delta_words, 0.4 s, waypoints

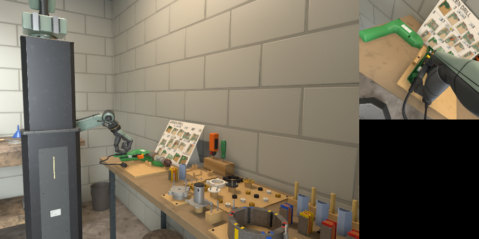R -361 359 1537, -11 99 -7, 80 13 59, 0, tips 22 47 129, 25 65 131, 8 54 76, -13 51 67. Base. Camera 431, 0 9 100, 100 -1 0

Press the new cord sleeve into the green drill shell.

R right 3 down 21 ccw 1t503521485i505480486m500499501r500500500 B500500500
